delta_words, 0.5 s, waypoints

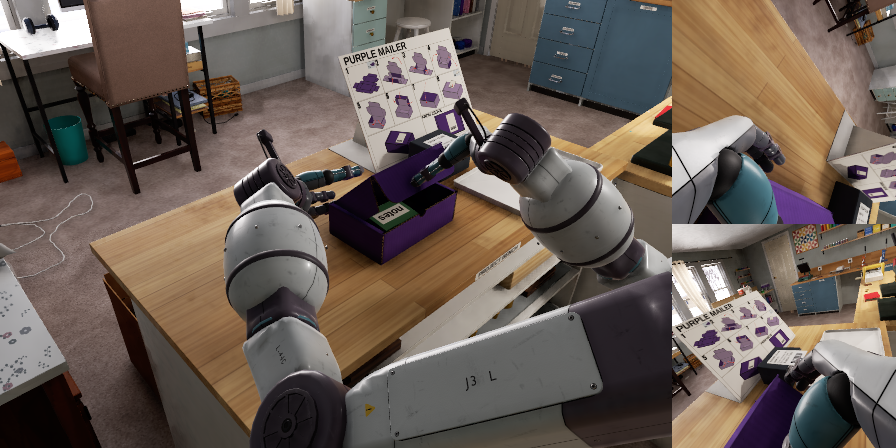R 202 491 922, -57 68 45, 61 -2 80, 119, tips 22 -14 152, 30 129 154, 6 130 155. L 10 545 928, 81 11 57, 42 -80 -44, 99, tips 21 2 153, 30 -118 155, 6 -118 155. Base. Camera 652, 0 57 82, 100 0 0

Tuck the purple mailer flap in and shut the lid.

R left 4 down 6 away 5 tipaway 0t500501501i500500501m500500500 L right 40 down 2 away 17 tipaway 1 cw 1 tipleft 2t500500500i500500500m500500500 B500500500
